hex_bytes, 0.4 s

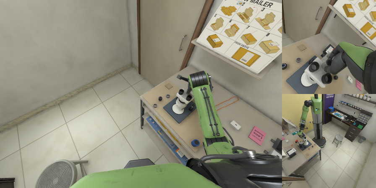R 304 562 428, 1 100 1, 62 -1 79, 11, tips 15 28 124, 16 65 125, 6 45 70, -10 41 62. Base. Camera 822, 0 82 58, 100 0 0

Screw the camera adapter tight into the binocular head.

800800800800800800D7E75F7FF80189180E7FF800800800800800800800800800
